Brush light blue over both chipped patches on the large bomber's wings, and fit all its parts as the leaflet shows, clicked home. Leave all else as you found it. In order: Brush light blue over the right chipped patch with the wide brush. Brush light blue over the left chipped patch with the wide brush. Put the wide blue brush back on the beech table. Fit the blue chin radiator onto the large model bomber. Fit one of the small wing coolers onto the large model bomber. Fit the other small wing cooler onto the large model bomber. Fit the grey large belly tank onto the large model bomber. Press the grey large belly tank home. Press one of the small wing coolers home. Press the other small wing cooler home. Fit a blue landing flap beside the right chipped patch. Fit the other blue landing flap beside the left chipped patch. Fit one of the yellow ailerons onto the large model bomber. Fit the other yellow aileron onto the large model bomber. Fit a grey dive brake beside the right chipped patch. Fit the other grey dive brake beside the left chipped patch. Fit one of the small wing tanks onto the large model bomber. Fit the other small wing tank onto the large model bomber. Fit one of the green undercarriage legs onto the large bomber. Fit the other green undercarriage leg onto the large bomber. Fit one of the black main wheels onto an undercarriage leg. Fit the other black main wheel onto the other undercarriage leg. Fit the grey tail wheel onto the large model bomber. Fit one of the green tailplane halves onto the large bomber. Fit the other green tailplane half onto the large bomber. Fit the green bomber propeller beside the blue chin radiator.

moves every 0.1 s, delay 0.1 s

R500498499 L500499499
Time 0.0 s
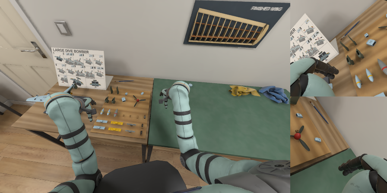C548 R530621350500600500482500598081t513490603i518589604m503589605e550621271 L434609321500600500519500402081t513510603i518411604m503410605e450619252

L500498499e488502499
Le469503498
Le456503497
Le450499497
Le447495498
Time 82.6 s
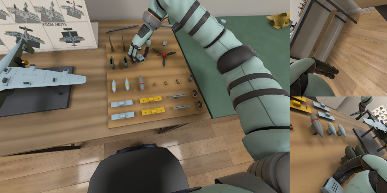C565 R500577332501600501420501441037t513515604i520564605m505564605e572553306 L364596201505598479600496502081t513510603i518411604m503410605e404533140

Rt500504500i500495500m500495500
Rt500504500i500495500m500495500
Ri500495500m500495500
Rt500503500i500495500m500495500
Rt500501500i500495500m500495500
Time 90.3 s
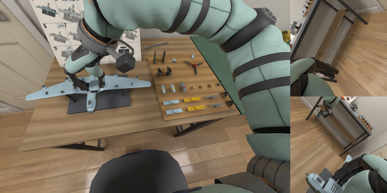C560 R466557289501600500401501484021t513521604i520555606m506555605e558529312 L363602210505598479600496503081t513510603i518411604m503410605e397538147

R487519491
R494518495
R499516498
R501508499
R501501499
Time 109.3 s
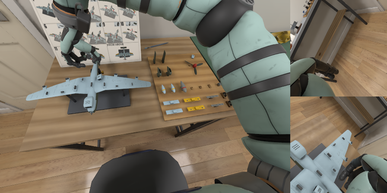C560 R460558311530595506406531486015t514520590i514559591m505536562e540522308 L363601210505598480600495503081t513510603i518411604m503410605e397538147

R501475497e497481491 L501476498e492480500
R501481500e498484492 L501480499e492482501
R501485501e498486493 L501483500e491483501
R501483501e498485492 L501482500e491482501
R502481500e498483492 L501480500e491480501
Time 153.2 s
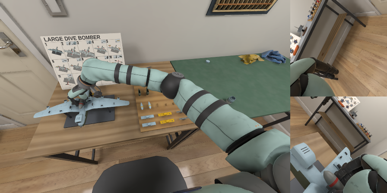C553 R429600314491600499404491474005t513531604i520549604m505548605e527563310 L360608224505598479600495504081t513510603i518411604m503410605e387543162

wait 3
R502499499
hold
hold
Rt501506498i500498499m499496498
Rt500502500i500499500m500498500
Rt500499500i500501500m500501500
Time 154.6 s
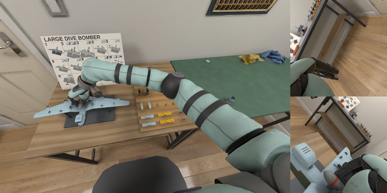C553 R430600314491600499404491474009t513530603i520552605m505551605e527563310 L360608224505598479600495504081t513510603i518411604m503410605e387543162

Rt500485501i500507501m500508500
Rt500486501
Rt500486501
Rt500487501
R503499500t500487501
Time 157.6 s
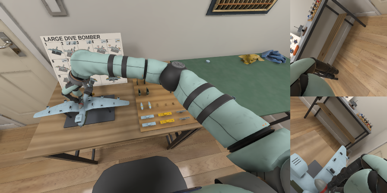C553 R430593313500600500402500482000t513536604i520542605m505542605e525553311 L360608224505598479600495504081t513510603i518411604m503410605e387543162

R501502500
R501502500
R501503499
R502504499
R502504500
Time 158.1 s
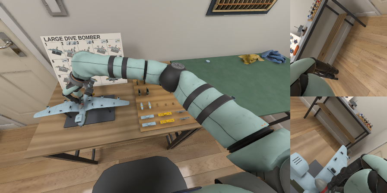C553 R429594314499600500402499482000t512536604i520541605m505541604e524554311 L360608224505598479600495504081t513510603i518411604m503410605e387543162

hold
hold
R502501500
R502497499
R502494499
R502491499
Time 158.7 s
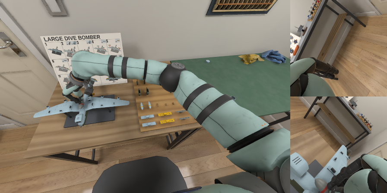C553 R430594314500600500402500482000t512536604i520541605m505541604e525554311 L360608224505598479600495504081t513510603i518411604m503410605e387543162

R502488499
R501486499
R501486499
R501488499
R501492499
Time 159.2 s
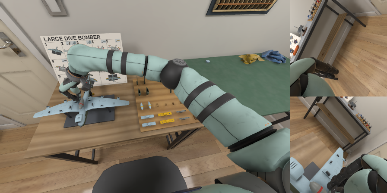C553 R430588314500600500402500482000t512536604i520541605m505541604e525551311 L360608224505598479600495504081t513510603i518411604m503410605e387543162

hold
hold
hold
B500502500
B498507500
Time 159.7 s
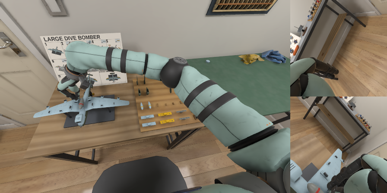C553 R430587314500600500402500482000t512536604i520541605m505541604e525550311 L360608224505598479600495504081t513510603i518411604m503410605e387543161

B496514500
B494523500
B493531500
B491537500
B489544500
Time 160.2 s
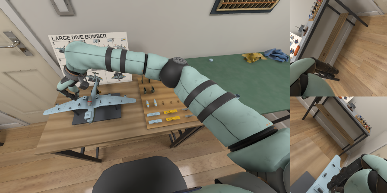C553 R429586313499600500402500482000t512536604i520541605m505541604e525550311 L360607224505598479600496504081t513510603i518411604m503410605e389543162

B488550499
B487555499
B485559500
B484563500
B484566500
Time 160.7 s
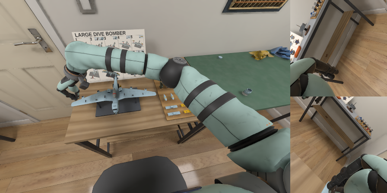C553 R429587313500600500402500482000t512536604i520541605m505541604e527550312 L360608224505598479600495504081t513510603i518411604m503410605e390543163

B484567500
B483568500
B483568500
B484566500
B484564500
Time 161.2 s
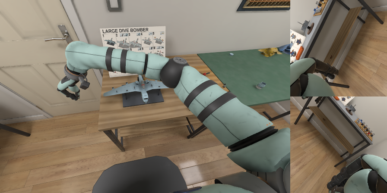C553 R430587314500600500402500482000t512536604i520541605m505541604e528550313 L360608224505598479600495504081t513510603i518411604m503410605e391543163

B485561499
B486558499
B487553500
B488547500
B490541500
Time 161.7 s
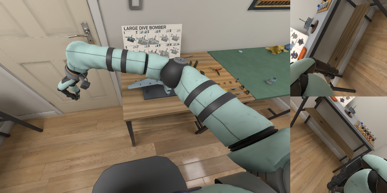C553 R430587314500600500402500482000t512536604i520541605m505541604e528550312 L361608224505598479600495504081t513510603i518411604m503410605e391543163

B492534500
B494526500
B495519500
B497511500
hold
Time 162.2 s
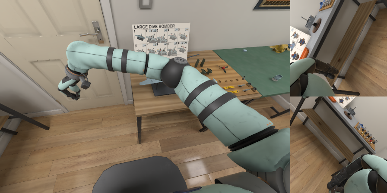C553 R430587314500600500402500482000t512536604i520541605m505541604e527550312 L361608224505598479600495503081t513510603i518411604m503410605e389543162

R503498499
hold
hold
hold
hold
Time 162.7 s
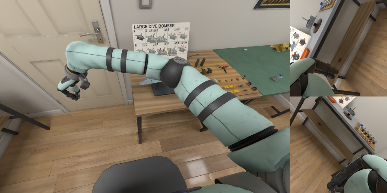C553 R430587313500600500402500482000t512536604i520541605m505541604e524550311 L360608224505598479600495503081t513510603i518411604m503410605e387543161

hold
hold
hold
Re497509498
Re494524494
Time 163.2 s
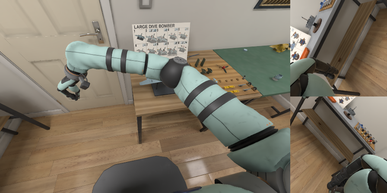C553 R430587314500600500402500482000t512536604i520541605m505541604e525550311 L360608224505598479600495503081t513510603i518411604m503410605e387543161

Re491532491
Re489531488
R501499499e487530485
Re485527483
Re489517487
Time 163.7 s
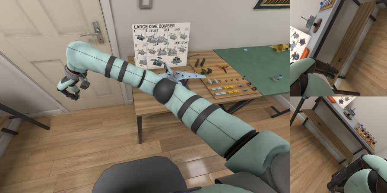C553 R430587313499600500402499482000t512536604i520541605m505541604e520565306 L360608224505598479600495504081t513510603i518411604m503410605e387543161

hold
hold
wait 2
Ri499497499m500498499
Rt501501500i500505502m500497498
Rt500485503i500521504m499490485
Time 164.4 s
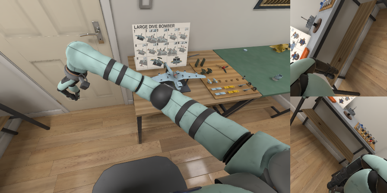C553 R430587314500600500402500482000t512537604i520542605m505542604e518569303 L360608224505598479600495504081t513510603i518411604m503410605e387543162

Rt499472504i497536502m499490469
Rt498465501i494541498m500496463
Rt500467498i495526497m501504473
Rt501477496i495516495
Rt501485497m501502496
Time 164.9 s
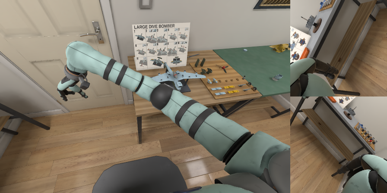C553 R430587314500600500402500482047t512500606i516584606m505535565e518569303 L360608224505598479600495504081t513510603i518411604m503410605e387543162

Rm500501498
hold
R504498500500501500500t500503501i499497500m500500499
R512499505499504500500t500506501i499495500e511501507
R522499511498508500500t500509501i499496500e524499515
